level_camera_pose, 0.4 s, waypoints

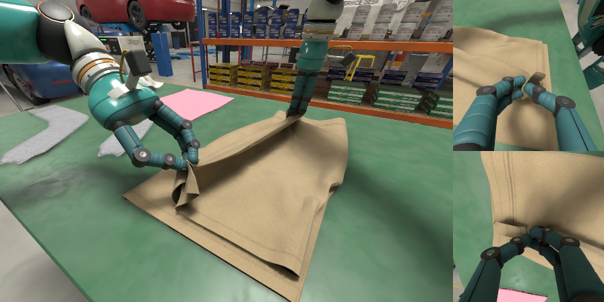R 185 161 439, -1 100 6, -34 5 -94, 0, tips 0 -3 143, 12 10 145, -12 6 146. L -67 159 201, 66 66 -36, -48 1 -88, 0, tips 0 2 142, 12 -12 146, -12 -15 146. Base. Head 0 34. Camera 1049, 0 56 83, 100 0 0
R546540360499600506466505406000t500500500i500500500m500500500 L483540300566566464452501412000t500500500i500500500m500500500 B500500500 E500500

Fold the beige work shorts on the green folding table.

R550540358499600505466504406000t500516491i500486494m500483492 L487540298566566464452500412000t500485491i500518492m500515494 B507513500 E501500
